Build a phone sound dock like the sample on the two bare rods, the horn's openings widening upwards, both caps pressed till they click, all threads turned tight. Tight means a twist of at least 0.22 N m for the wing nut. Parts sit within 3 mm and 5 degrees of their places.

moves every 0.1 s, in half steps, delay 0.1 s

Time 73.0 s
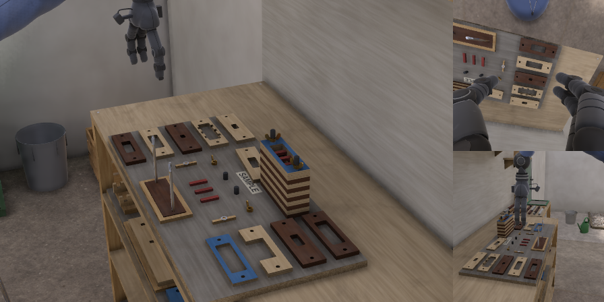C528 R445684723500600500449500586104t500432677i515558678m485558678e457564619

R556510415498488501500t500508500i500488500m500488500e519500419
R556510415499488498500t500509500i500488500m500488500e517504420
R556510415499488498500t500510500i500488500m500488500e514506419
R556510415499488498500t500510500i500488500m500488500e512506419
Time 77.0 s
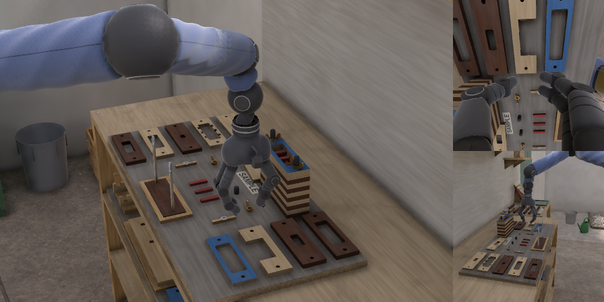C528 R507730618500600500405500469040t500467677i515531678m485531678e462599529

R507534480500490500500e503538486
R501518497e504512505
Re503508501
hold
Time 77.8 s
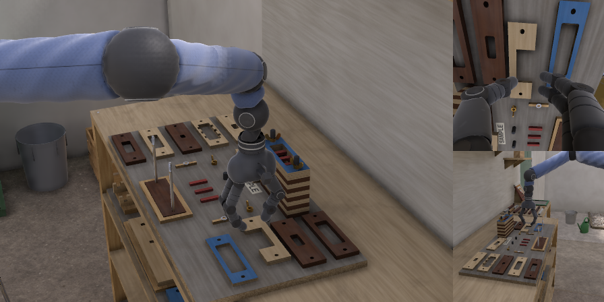C528 R509735615500600500406500465040t500467677i515531678m485531678e462604527

R497496525499500498500
R497496546
R498496553
R498498544
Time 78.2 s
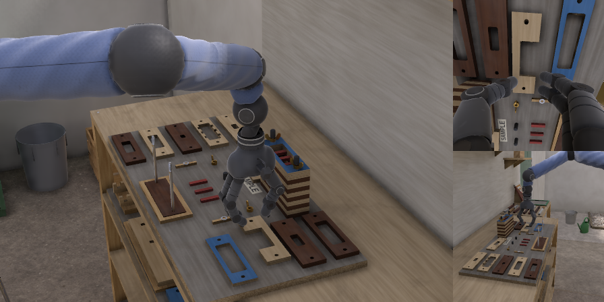C528 R509735623500600500406500465040t500467677i515531678m485531678e465604533

R496498523e508502520
R497498508e503500507
Re501500502
hold
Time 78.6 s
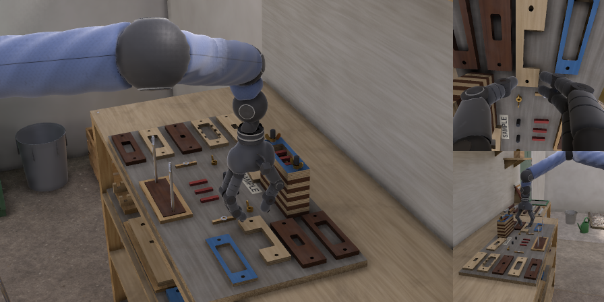C528 R509735625500600500406500465040t500467677i515531678m485531678e465603536

hold
R499516503
R499532503
R496536502
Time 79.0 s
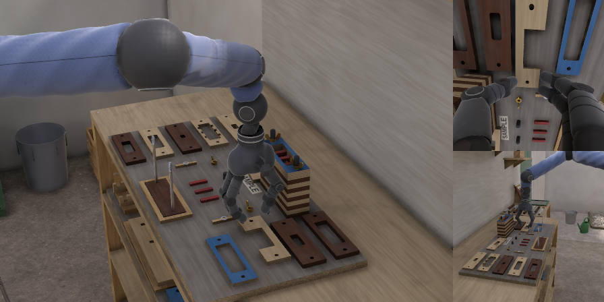C528 R509739626500600500406500465040t500467677i515531678m485531678e466605537

R498522501
R496510500
hold
R496498502
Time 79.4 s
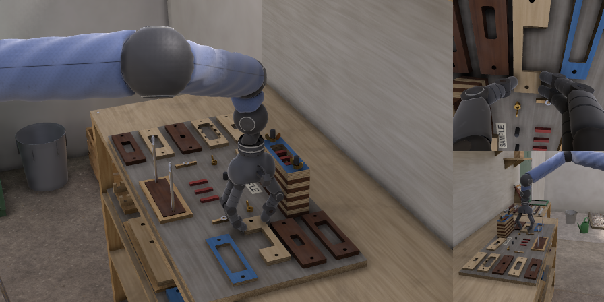C528 R509743625500600500406500465041t500467677i515531678m485531678e467607537

hold
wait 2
Rt500505500i500496500m500496500
hold
Ri500496500m500496500
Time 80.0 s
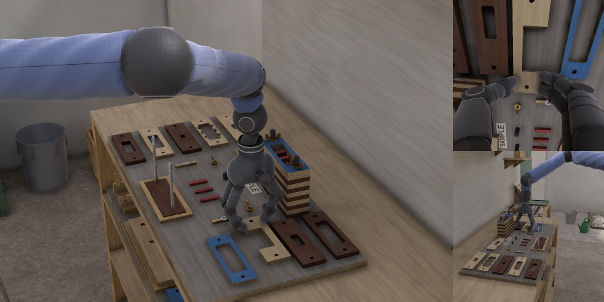C528 R509743626500600500406500465036t500470676i515529678m485529678e467607537

Rt500505500i500495500m500495500
R498498501t500500499
Rt500500499i500495500m500499500
Rt500506498i500497499m500497499
Rt500517496i500490497m500489497
Rt500526491i500482494m500482494
Rt500529488i500479492m500479492
hold
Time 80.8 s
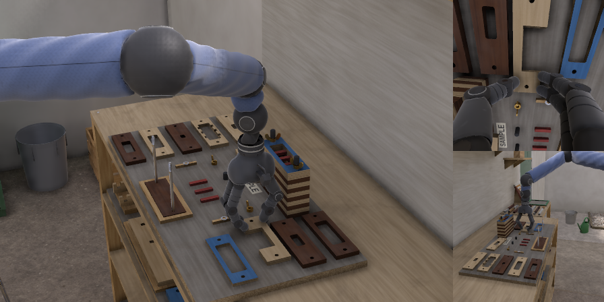C528 R509742626500600500406500465033t500471677i515527678m485527678e467607537

Rt500529488
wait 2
R496474502
R493450505
R476428521e493462503
R454424536e495462509
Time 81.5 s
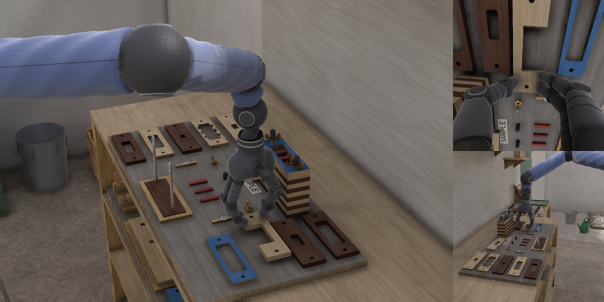C528 R508736626500600500406501465033t500471677i515527678m485527678e465602536

R436428554e499466520
R427444564e505476528
R422452568e507474538
R422452568500500500500
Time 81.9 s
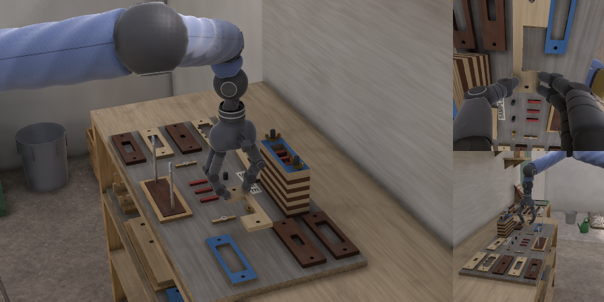C528 R495723637501600500406501465033t500471677i515527678m485527678e466595541

R421452567
R421452565
R421452567e505472545
R422452568e505470550
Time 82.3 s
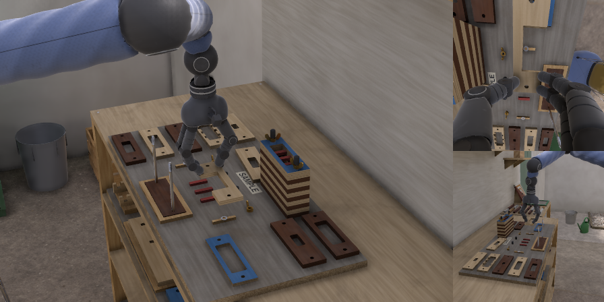C528 R479714651502600501406502466033t500471677i515527678m485527678e467589550

R427454564500500500500e504472548
R431458558e503476544
R447468545501498502500e501482534
R463476532
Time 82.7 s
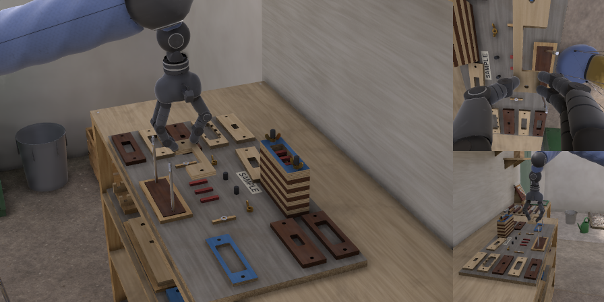C528 R464705663502600501406502465033t500471677i515527678m485527678e467583561

R480488515
hold
R498498501
hold
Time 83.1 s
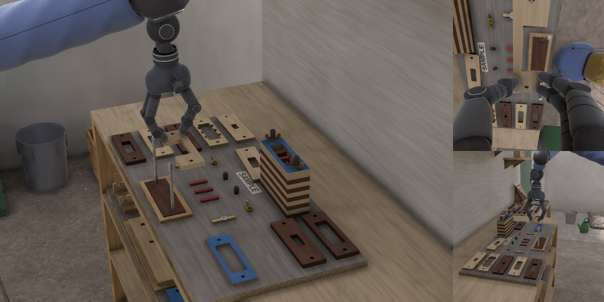C528 R461703666501600501406502465033t500471677i515527678m485527678e467582563

hold
hold
hold
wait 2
R460498523
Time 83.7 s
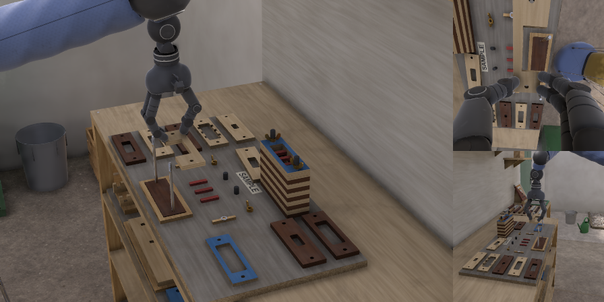C528 R462703666501600501406501465033t500471677i515527678m485527678e467582563

R427500543497502499500
R426500545
R450500531498500501500e503496540
R475502512
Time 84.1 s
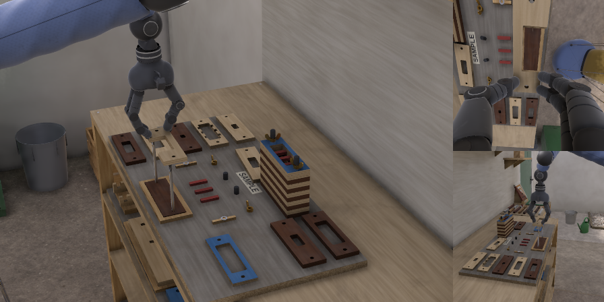C528 R449704674501600500406501465033t500471677i515527678m485527678e468581574

R492504501
R497504499
R498504501
R497506503
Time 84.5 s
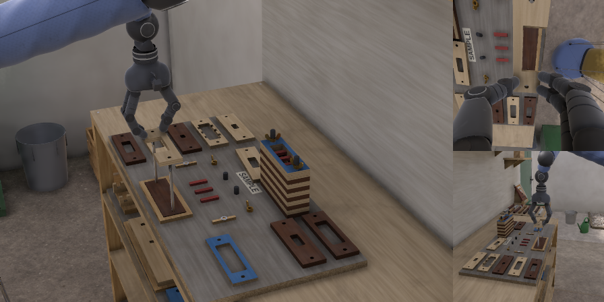C528 R448705674501600500406501465033t500471677i515527678m485527678e469582574

R497506503
hold
hold
hold
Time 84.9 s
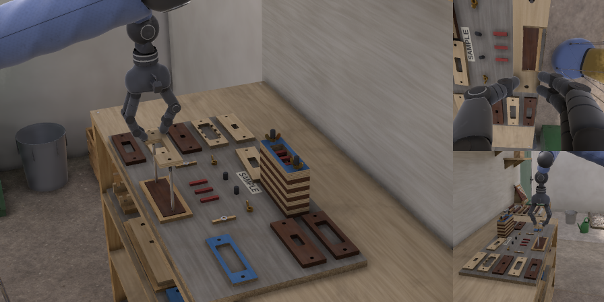C528 R448706674501600500406501465033t500471677i515527678m485527678e469582574

R498502501501500502500
R500506500502500506500
R500510500502500506500
R500514500502500504500
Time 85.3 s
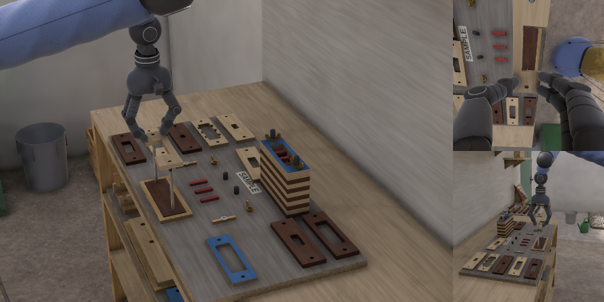C528 R448708674498600501406498465033t500471677i515527678m485527678e469585572

R498518501501500502500
R498520501
R496526502498500496500
R494536502498500494500
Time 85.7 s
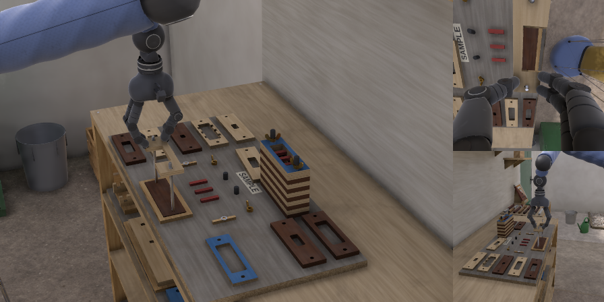C528 R449713674497600502406498465033t500471677i515527678m485527678e471588573

R493554503497500493500e511528528
R494570502497500493500e514540533
R494580502e515550526
R496578502e514554518
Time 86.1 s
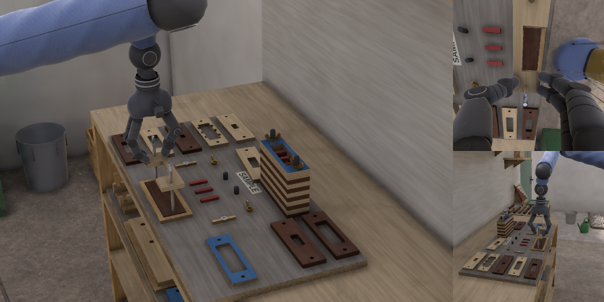C528 R448727674501600500406501465033t500471677i515527678m485527678e473596580

R498562501
R498544501
R496528502
R496518502
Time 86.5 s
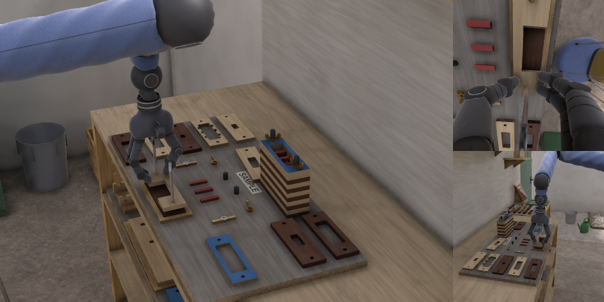C528 R448738674501600500406501465033t500471677i515527678m485527678e475603582

R498508501
hold
hold
hold
Rt500526490i500481493m500481493
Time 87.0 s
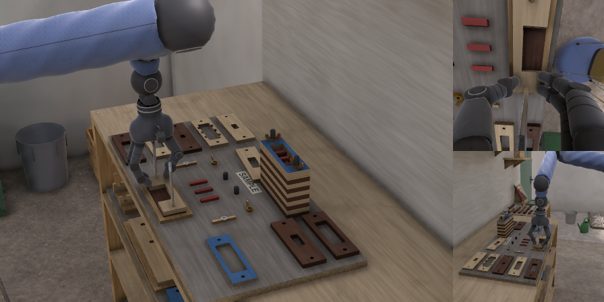C528 R448739674502600500406501465033t500471677i515527678m485527678e475604582

Rt500515495i500490497m500490497
R496498502t500501499i500500499m500500499
Rt500496500i500504500m500504500
Ri500505500m500505500
Rt500495500
Rt500498500i500502500m500502500
hold
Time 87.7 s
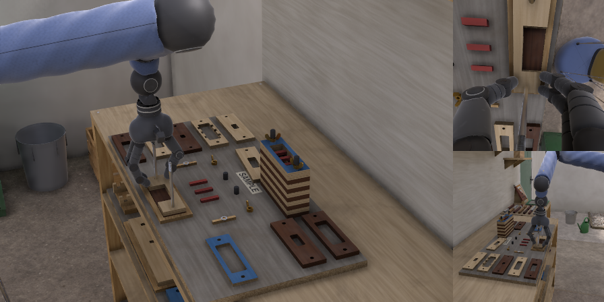C528 R448739674502600500406501465042t500467677i515531678m485531678e475604582

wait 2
R496486506
R491468515
R482462540
R468474576e498490574
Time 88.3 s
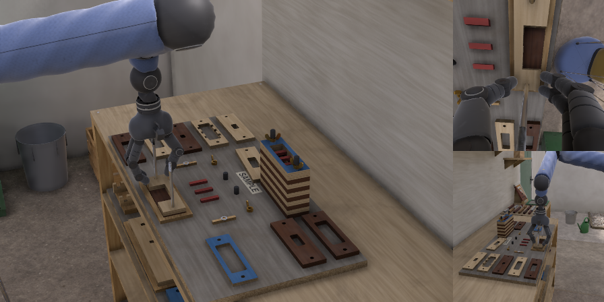C528 R447735676502600500406502465042t500467677i515531678m485532678e475602585

R471490603e497500603
R488494613t500501500e494504602
R509494611501500502500e491508590
R526492606e488506583
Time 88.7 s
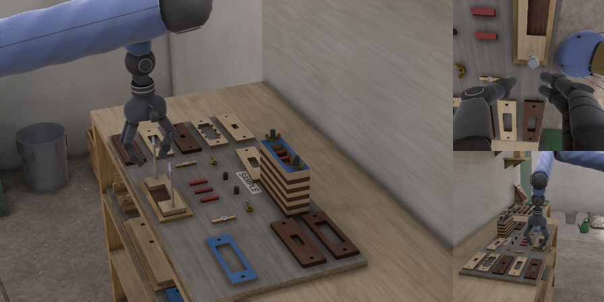C528 R444733697501600499406501465042t500467677i515531678m485532678e473601606

R534492605e487506579
R537492606e484510582
R537492608e482512583
R537494608e478512584
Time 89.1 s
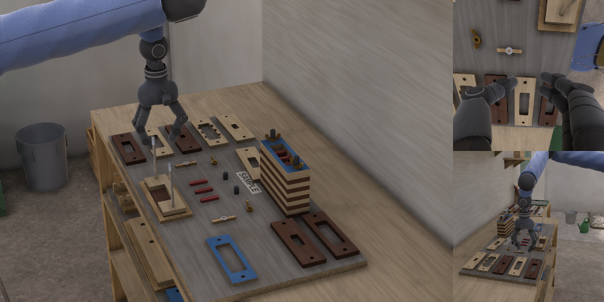C528 R451732719500600499406500465041t500467677i515531678m485532678e470602624

R538494603502500499500e476514583
R536494598e474514580
R527502577e477514566
R514518546e487522542
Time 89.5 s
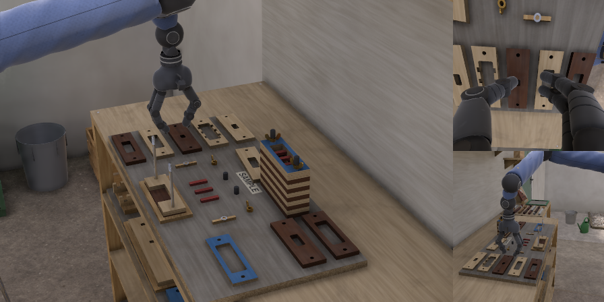C528 R459732740500600499406499465041t500467677i515531678m485532678e464604641

R506522519
hold
hold
R497498499
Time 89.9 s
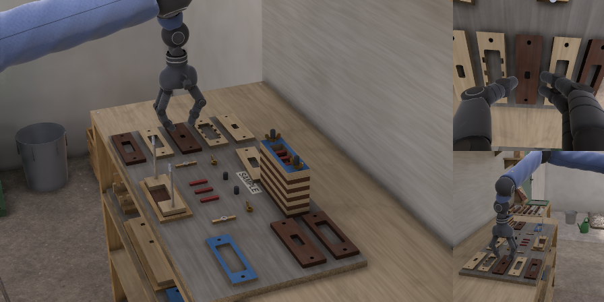C528 R461735744500600500406500465041t500467677i515531678m485532678e464606643

hold
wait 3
R498498501
hold
hold
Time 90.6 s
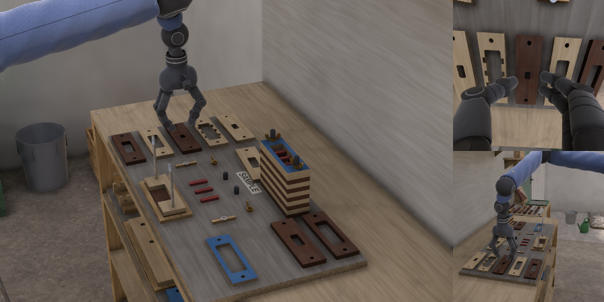C528 R461735744500600500406501465041t500467677i515531678m485532678e464606643

hold
R497512499
R497526499
R497532499
R498526501
R496520502
